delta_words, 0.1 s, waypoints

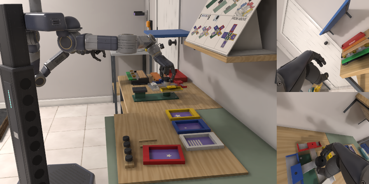R 157 404 1504, 0 100 -1, 81 -1 -59, 39, tips 15 19 124, 24 73 125, 6 73 126, -10 41 57, -22 41 51. L -274 356 1942, 50 77 40, -70 63 -35, 27, tips 15 -26 124, 24 -68 125, 6 -68 125, -10 -40 66, -22 -39 60. Base. Camera 517, -1 31 95, 100 2 0

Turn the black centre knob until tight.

R near 1 ccw 37 open 7t500497500i500503500m500505500r500499505l500498504 L right 0 close 1t500500500i500501500m500501500r500500500l500500500 B500500500
